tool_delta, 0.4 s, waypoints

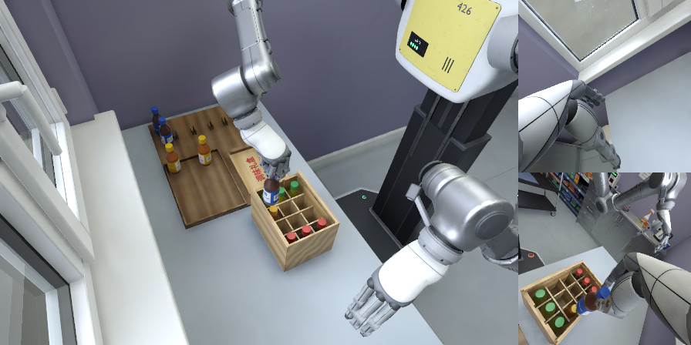R 36 669 572, 0 100 1, 73 0 -68, 9, tips 16 33 134, 16 68 135, 7 49 67, -11 47 60. L 217 632 245, 0 100 0, 81 0 58, 104, tips 9 10 133, 25 -112 135, 7 -113 135, -11 -113 131. Base. Camera 964, 0 76 65, 100 0 0

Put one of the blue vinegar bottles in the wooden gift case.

R492550516499500496491t501516495i502484495m500500500r500500500 L500500500500500500500 B501501500
